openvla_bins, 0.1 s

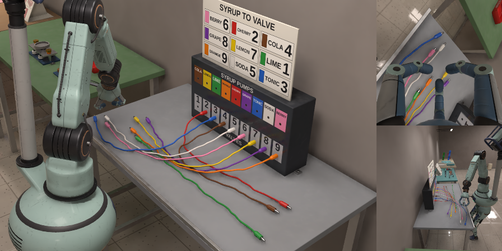R -325 -93 1985, -17 42 89, 67 -61 42, 29, tips 0 -22 133, 20 11 133, -20 12 133. Base. Camera 1101, 0 -85 -52

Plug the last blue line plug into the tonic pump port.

120 127 130 122 126 124 52 128 128 128 128 128 128 128 128 128 128 128 128
